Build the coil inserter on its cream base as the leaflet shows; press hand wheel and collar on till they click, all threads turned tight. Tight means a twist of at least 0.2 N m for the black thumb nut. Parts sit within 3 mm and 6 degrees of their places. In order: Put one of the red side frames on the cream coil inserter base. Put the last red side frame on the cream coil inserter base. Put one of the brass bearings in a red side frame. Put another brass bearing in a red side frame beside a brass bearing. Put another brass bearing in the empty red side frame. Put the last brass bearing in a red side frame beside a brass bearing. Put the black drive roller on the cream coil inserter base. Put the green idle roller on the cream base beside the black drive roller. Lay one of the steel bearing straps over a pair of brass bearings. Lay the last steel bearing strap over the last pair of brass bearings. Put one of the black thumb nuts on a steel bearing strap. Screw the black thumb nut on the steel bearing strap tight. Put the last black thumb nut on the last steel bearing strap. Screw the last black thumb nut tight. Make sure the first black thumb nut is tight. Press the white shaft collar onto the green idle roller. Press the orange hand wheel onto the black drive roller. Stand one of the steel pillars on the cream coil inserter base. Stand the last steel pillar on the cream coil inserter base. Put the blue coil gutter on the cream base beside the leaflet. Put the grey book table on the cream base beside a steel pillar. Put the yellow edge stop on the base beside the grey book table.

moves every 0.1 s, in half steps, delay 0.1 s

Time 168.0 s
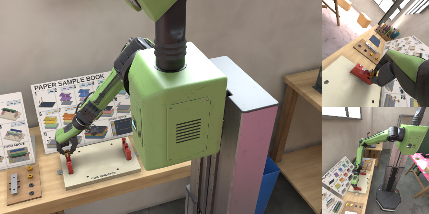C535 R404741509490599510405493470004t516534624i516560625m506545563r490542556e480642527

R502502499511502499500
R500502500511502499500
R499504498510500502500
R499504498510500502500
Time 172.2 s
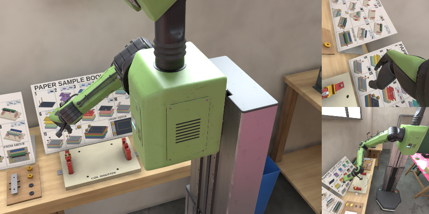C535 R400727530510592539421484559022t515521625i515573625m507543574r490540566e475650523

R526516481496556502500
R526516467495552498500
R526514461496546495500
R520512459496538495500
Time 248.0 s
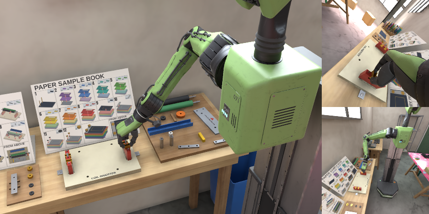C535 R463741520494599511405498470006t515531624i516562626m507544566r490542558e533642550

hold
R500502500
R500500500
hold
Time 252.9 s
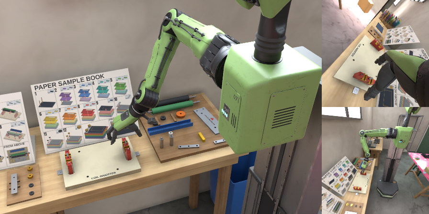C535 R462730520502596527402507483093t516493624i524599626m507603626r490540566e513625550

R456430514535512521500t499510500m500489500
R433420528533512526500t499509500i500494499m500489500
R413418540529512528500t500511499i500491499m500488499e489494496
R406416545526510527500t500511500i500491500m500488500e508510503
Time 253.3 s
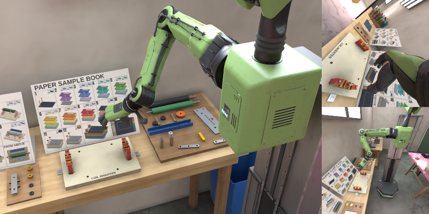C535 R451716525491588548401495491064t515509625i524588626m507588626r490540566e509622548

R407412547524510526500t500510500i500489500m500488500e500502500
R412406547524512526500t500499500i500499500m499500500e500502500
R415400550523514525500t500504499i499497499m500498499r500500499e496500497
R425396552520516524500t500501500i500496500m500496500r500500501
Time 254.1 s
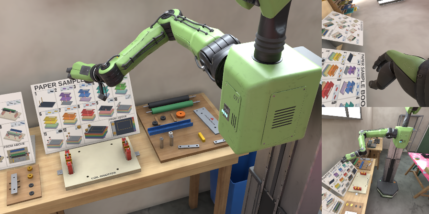C535 R419675548480563575407463507037t515521624i524574625m506573625r490540567e509625548

R475388578510534517500t500503500i500498500m500499500r500500499
R488392586507538514500t500498500i500499500r500500501
R502396592502542514500
R516410599494548512500i500501500
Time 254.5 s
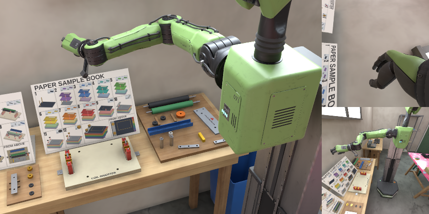C535 R415653565494557582416452527033t515523624i524572625m506572625r490540566e508629547

R529428602485550510500m500501500
R536462594474550506500
R540494583468546502500
R537530564462542500500
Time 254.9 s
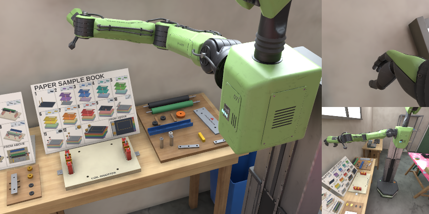C535 R422641584518568571434455560036t515522624i524572625m506572625r490540566e503633544

R532558549459538498500
R525590528456534497500
R516610510456532497500
R513618494462528496500
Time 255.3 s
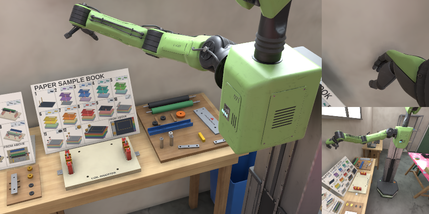C535 R428655592534585540454478586036t515522624i524573625m506573625r490540566e494637538

R508610485469522495500
R507590483478516495500
R506566484485512496500
R504536489493506499500
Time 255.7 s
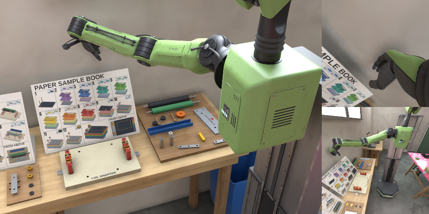C535 R430677588541590516467498594036t515522624i524573625m506573625r490540566e488642531

hold
R500500500
R500500500500500500500
B499500500
R500498500 B494500500
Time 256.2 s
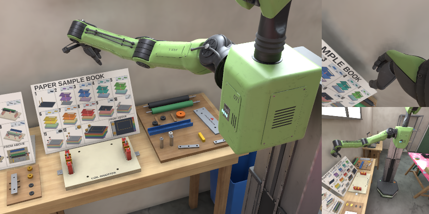C535 R431680587542590513469500595036t515522624i524573625m506573625r490540566e487643529

B484500500
B472500500
B461500500
B451500500
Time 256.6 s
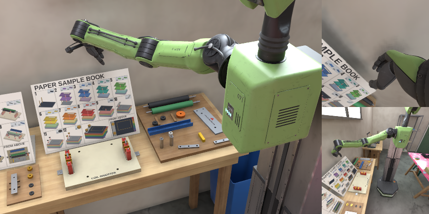C535 R435680589542590513469501595036t515522624i524573625m506573625r490540566e492643531

B443500500
B437500500
B433500500
B431500499
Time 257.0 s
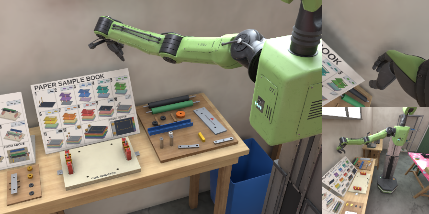C535 R457680597542590513469500595036t515522624i524573625m506573625r490540566e513643539

B431500499
B433500500
R499500498 B437500500
B443500500
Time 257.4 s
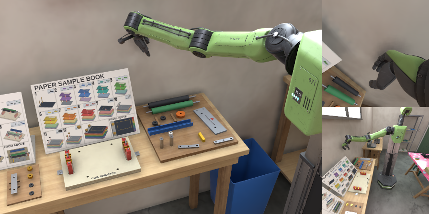C535 R485679607542590513469500595036t515522624i524573625m506573625r490540566e540643549

B452500500
B461500500
B472500500
B483500500
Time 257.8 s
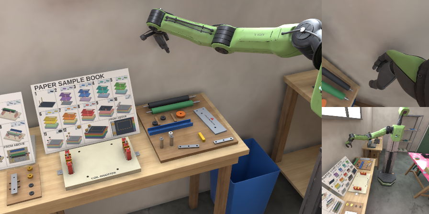C535 R504679614542590513469500595036t515522624i524573625m506573625r490540566e560643555

hold
hold
hold
hold
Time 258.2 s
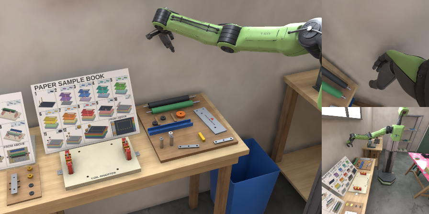C535 R508679615542590513469500595036t515522624i524573625m506573625r490540566e564643557

hold
hold
hold
hold
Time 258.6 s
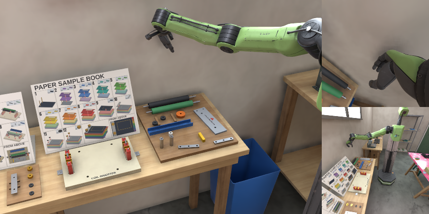C535 R508679615542590513469500595036t515522624i524573625m506573625r490540566e564643557

hold
R500504500
R502512499e500512500
R502524499e500526500
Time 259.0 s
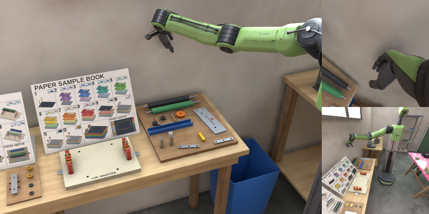C535 R508680615542590513469500595036t515522624i524573625m506573625r490540566e564643557

R499534498e500538500
R498542501e500542500
R500552500e499546498
R502552499e499546498
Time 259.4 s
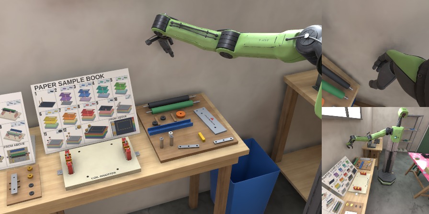C535 R508687615542590513469500595036t515522624i524573625m506573625r490540566e564650557

R501546497e500544500
R500540500e500542500
R500542500e500544500
R500544500e500544500
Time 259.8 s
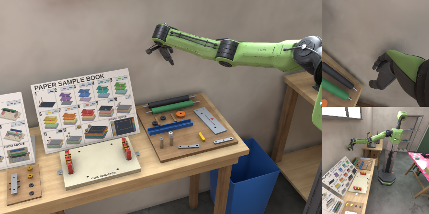C535 R508697615542590513469500595036t515522624i524573625m506573625r490540566e564659557

R500542500e500542500
R499542498e500542500
R501540497e500542500
R501542497e500542500
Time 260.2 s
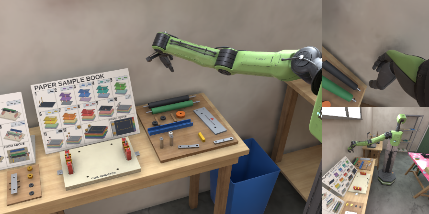C535 R508706615542590513469500595036t515522624i524573625m506573625r490540566e564668557

R500540500e500540500
R500538500e500540500
R500538500e500540500
R500538500e500540500
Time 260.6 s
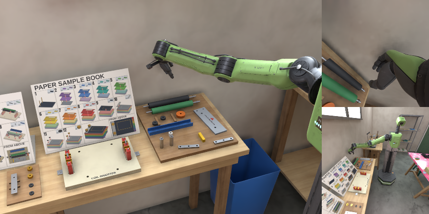C535 R508714615542590513469500595036t515522624i524573625m506573625r490540566e564676557

R500538500e500540500
R500540500e500542500
R500542500e500544500
R502544499e500546500
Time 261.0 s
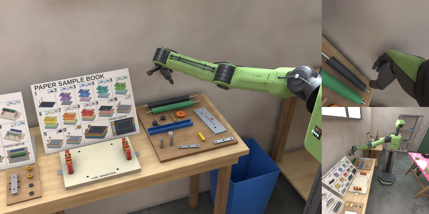C535 R508722615542590513469500595036t515522624i524573625m506573625r490540566e564685557

R502540499e500544500
R500532500e501540502
R500518500e501526502
R499508498
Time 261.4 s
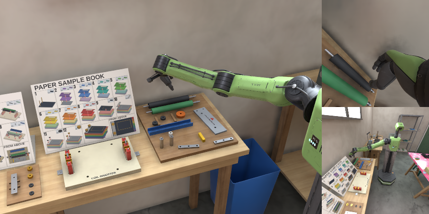C535 R508731615542590513469500595036t515522624i524573625m506573625r490540566e564694557

hold
hold
R497524499
R492548497501498502500
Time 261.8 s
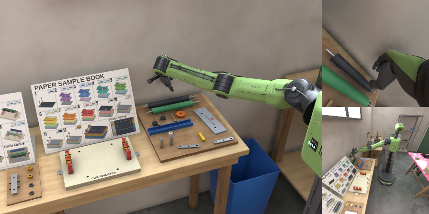C535 R508732615542590513469500595036t515522624i524573625m506573625r490540566e564695557

R491568495500498504500
R492570497500498504500
R496566497
R499552498501498502500
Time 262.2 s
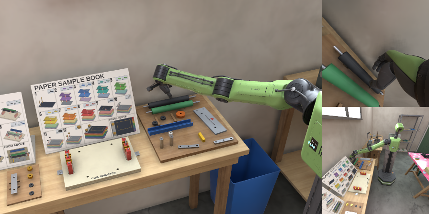C535 R506744614540591514468500595036t515522624i524573625m506573625r490540566e564699555

R500538500501498502500
R500526500
R500514500
hold
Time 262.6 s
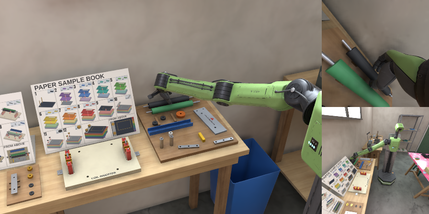C535 R506753614538591514466499594036t515522624i524573625m506573625r490540566e564702553

hold
R499500498500500500500
Rt500498500
Rt500498501
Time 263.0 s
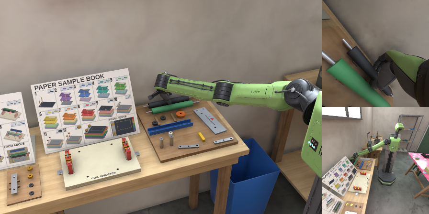C535 R506753614538591514466499594035t515523624i524573625m506573625r490540566e564702553

Rt500497501
Rt500503500i500496500m500495500
Rt500505500
Rt500505500i500496500m500495500
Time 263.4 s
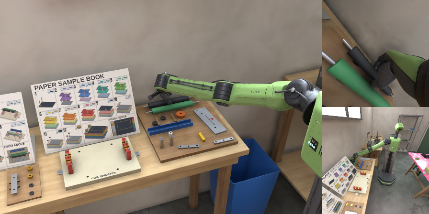C535 R506753614538591514466499594034t515523624i524572625m506571625r490540566e564702553

Rt500504500i500496500m500495500
Rt500499500i500496500m500501500
Rt500502500i500499500m500499500
Rt501511497i499497499m500495498r500500498
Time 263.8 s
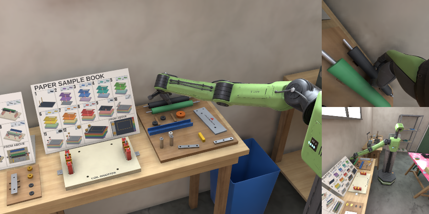C535 R506753614538591514466499594027t515525625i524567626m506568626r490540566e564702553

Rt502521494i499492498m500490497r500500497
Rt503525491i498489496m499488495r500500497
Rt502523492r500500497
Rt502523492i499488496m499487495r500500497
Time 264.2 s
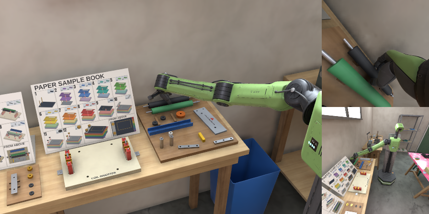C535 R506753614538591514466499594024t515528624i523567625m506567625r490540563e564702553

Ri499488497r500500497
R500496500m500488496r500500497
R500490500
R500476500r500501497
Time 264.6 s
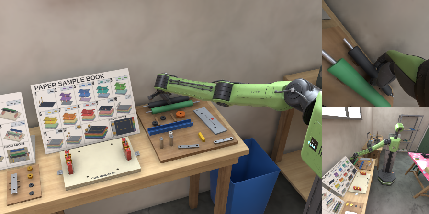C535 R506753614538591514466499594024t515528624i524567625m506567625r490540559e564702553

R500458500499502498500
R500436500
R499416498501502497500r500501499
R501412497
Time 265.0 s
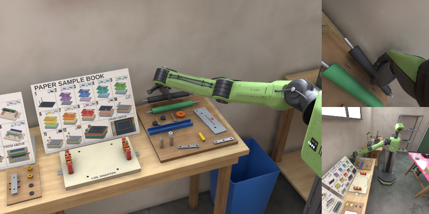C535 R506744614539591514467500594024t515528624i524567625m506568625r490541557e563700554

R502422499
R502446499
R500474500500500500500
R501494497
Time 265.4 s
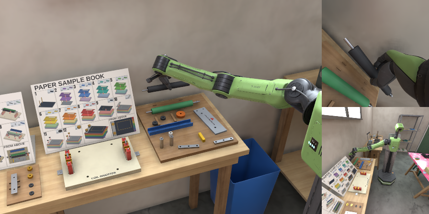C535 R506730614540591514467500595024t515528624i524567625m506567625r490542556e564695557

hold
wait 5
R501494497
R501486497e500490500
R500476500e500478500
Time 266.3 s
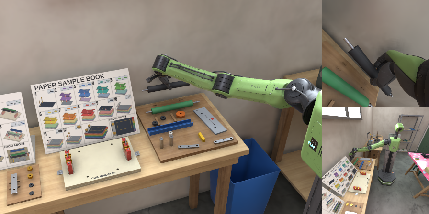C535 R506730614540591514467500595024t515528624i524567625m506568625r490542556e564695557

R500464500e500466500
R502456499e500458500
R501446497e500452500
R501438497e499448503
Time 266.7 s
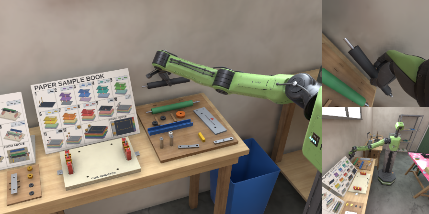C535 R506724614540591514467500594024t515528624i524567625m506568625r490542556e564688557

R501440497e498450501
R502448499e500452500
R500454500e500454500
R500452500e500452500
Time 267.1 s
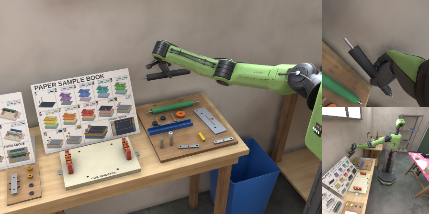C535 R506712614540591514467500594024t515528624i524567625m506568625r490542556e564678557

R501450497e500452500
R501450497e500452500
R502450499e500452500
R500450500e500452500
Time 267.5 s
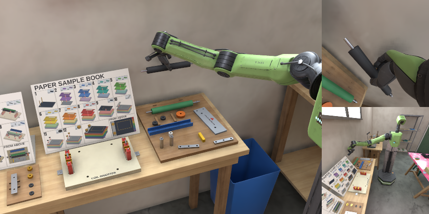C535 R506702614540591514467500594024t515528624i524567625m506568625r490542556e564668557

R500450500e500452500
R501450497e500452500
R501450497e500452500
R501450497e500452500
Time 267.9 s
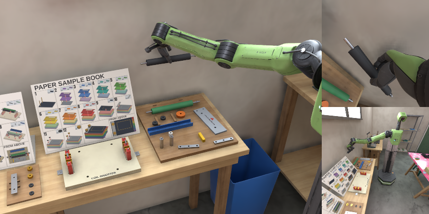C535 R506693614540591514467500594024t515528624i524567625m506568625r490542556e564658557

R500448500e500452500
R502450499e500454500
R502456499e500456500
R501464497e499458498
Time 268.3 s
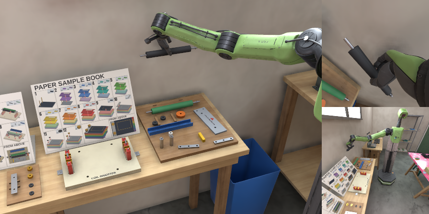C535 R506683614540591514467500594024t515528624i524567625m506568625r490542556e564648557

R499474498e499468498
R499486498
hold
hold
